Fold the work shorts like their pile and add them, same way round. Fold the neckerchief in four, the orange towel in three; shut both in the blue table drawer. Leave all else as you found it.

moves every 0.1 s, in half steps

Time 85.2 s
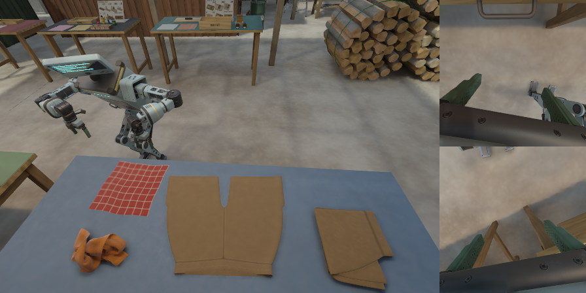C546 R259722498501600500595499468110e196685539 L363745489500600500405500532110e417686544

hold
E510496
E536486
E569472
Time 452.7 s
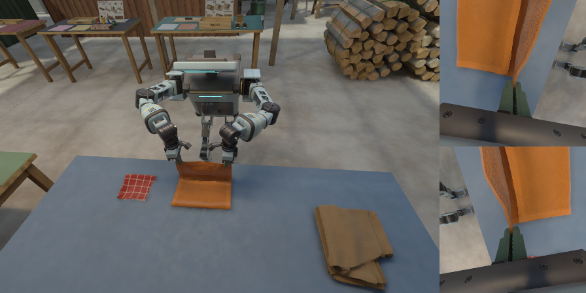C546 R442700415511599499493500400003e395646480 L504703409489599501507500600003e560662464

R501500518 L501500518 B509500500
R501502518e489488509 L501502518e512494503 B509500500
R501500520 L501500520 B510500500
R502498522 L504500522 B511500500
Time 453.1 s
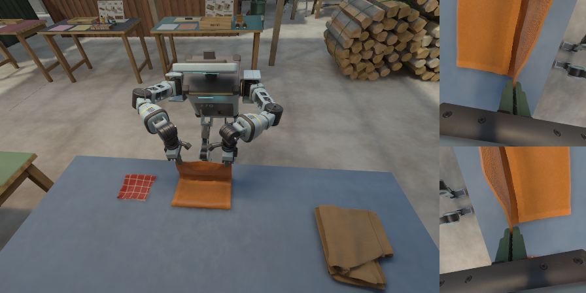C546 R442700415510599499493500400003e392644478 L503703409489599501507500600003e564661461

R502500522 L504500522 B511500500
R502502522 L502502522 B512500500
R502500526 L502500526 B513500500
R502498526 L502500526 B513500500
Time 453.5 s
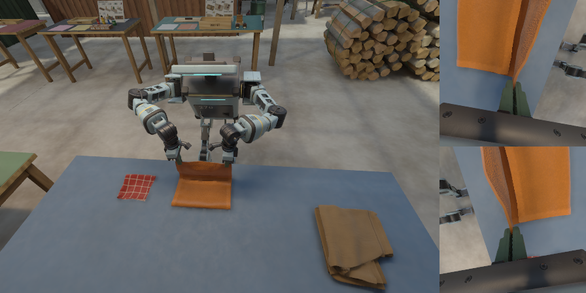C546 R442700415510599499493500400003e388642475 L504703409489599501507500600003e567662456

R502500526 L504502526 B513500500
R502500528 L504502528 B514500500
R502500530 L502500530 B515500500
R502500530 L502500530 B515500500
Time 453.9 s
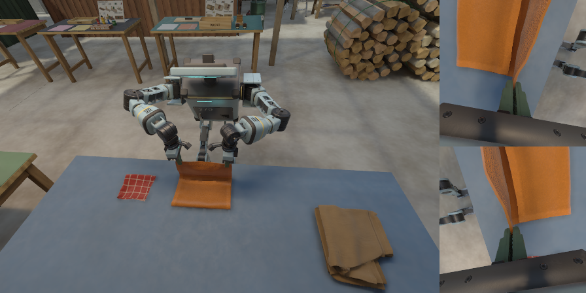C546 R442700415510599499493500400003e384641471 L504703409489599501507500600003e571663451

R502500530 L502502530 B516500500
R502500532 L502500532 B516500500
R502500532 L504500532 B516500500
R502500532 L502500532 B516500500
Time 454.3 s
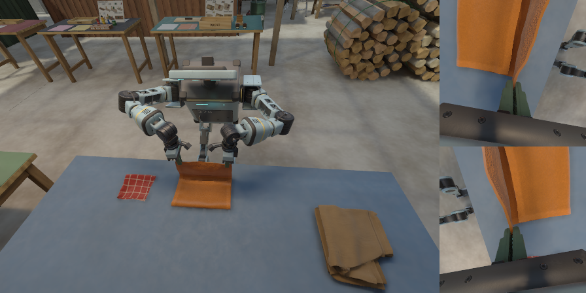C546 R442700415510599499493500400003e380640466 L504703409489599501507500600003e574664446

R502500534 L502500534e517494507 B517500500
R502500534e485488515 L504502534 B517500500
R502500532 L504502532 B517500500
R502500534 L502500534 B517500500
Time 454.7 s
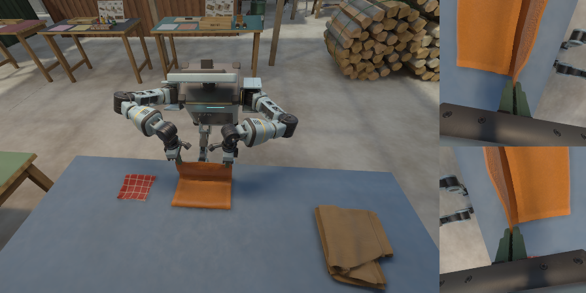C546 R442700415510599499493500400003e376638462 L504703409490599501507500600003e577663440

R502500534 L503500536 B517500500
R502498534 L502500534 B518500500
R502500534 L504502534 B518500500
R502500534 L504502534 B517500500
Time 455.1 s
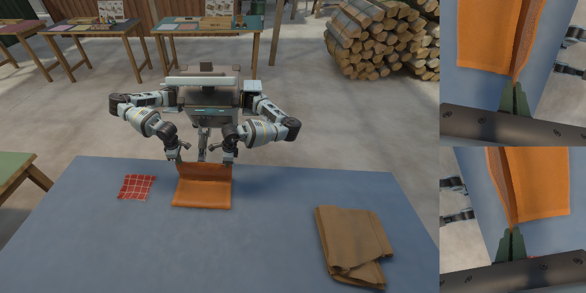C546 R442700414510599499493500400003e373637456 L504703409490599501507500600003e579663433

R502500534 L502500534 B517500500
R503498536 L502498534500500500500 B517500500
R502500534e493488513 L504500532 B517500500
R502500532 L504502532 B517500500
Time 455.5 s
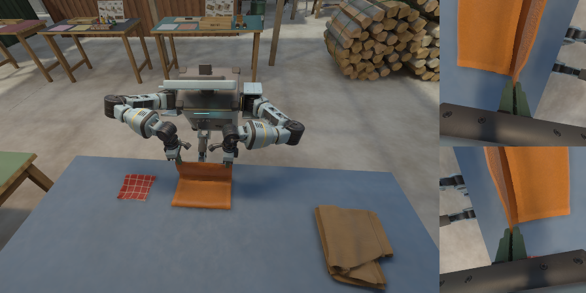C546 R442700415510599499493500400003e370636451 L504703409490599501507500600003e581664427

R502500532 L502500534 B517500500
R502500532 L502500532e508490505 B516500500
R502500532 L502500530e510494505 B516500500
R502498532 L502500532e506498504 B515500500
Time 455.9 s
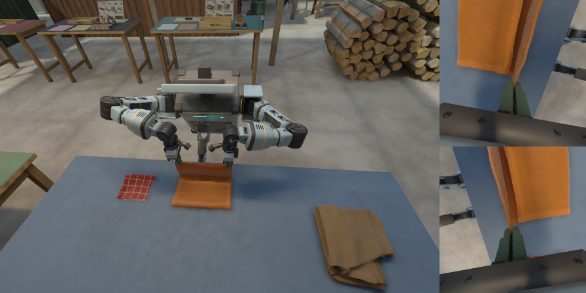C546 R442700414510599499493500400003e368635446 L503703409490599501507500600003e583663421

R502500530 L502502530 B515500500
R502500528 L504502528 B515500500
R502500528 L504500528 B514500500
R502500528 L502500528 B514500500
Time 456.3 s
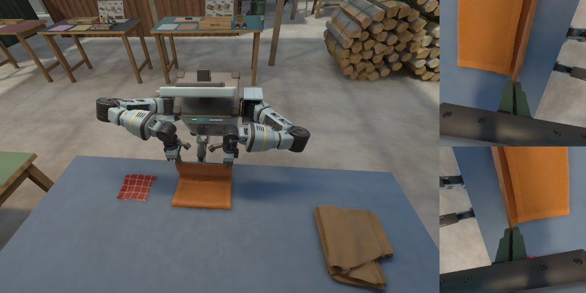C546 R442700414510599499493500400003e366634441 L504703409490599501507500600003e583663415

R502500526 L502500526 B513500500
R502500524 L502500524500500500500 B513500500
R502500524 L502500524 B512500500
R502500522 L502500522 B511500500
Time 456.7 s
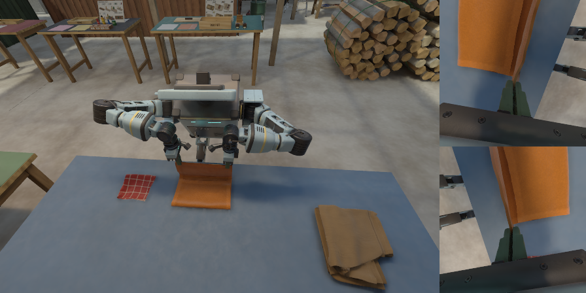C546 R442700414510599499493500400003e364633437 L503703409490599501507500600003e584663410

R502500522 L504500522 B511500500
R501498520 L503500520 B510500500
R501500518e498490506 L501502518 B509500500
R501500518 L501500518 B509500500
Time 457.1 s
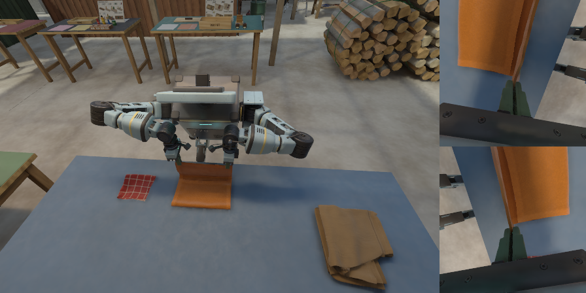C546 R442700414510599499493500400003e364632434 L503703409490599501507500600003e584662406

R501500518 L501500516 B508500500
R501500514 L501500512 B507500500
R501500512 L501500512 B506500500
R501500510 L501500512 B506500500
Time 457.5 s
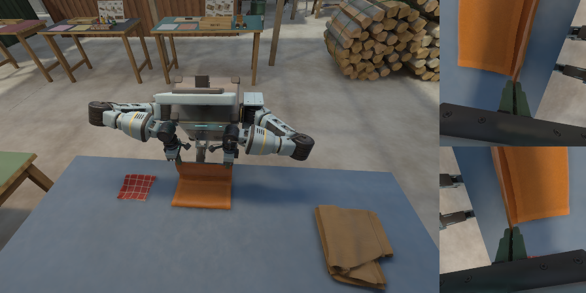C546 R442700414510599499493500400003e363631431 L503703409490599501507500600003e584662403

R501500508 L501500510 B505500500
R500498506 L502500506 B504500500
R500498506 L502500506 B503500500
R500500506 L500500506
